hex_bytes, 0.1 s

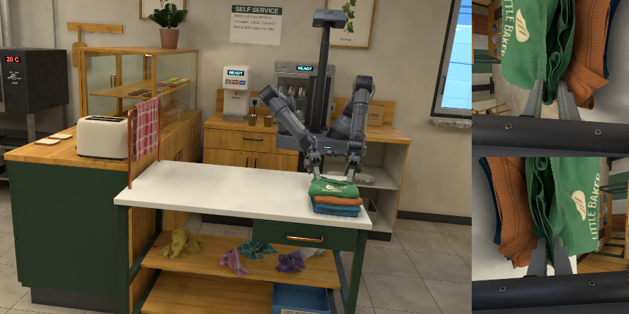R 415 586 1810, 13 58 -81, -5 -81 -59, 8. L 552 586 1796, -29 58 -76, 5 81 59, 18. Base. Camera 1452, 2 27 96, 100 -6 0

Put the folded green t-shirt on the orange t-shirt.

801807801800800800C738017F87FF8017F57F8C52800800800
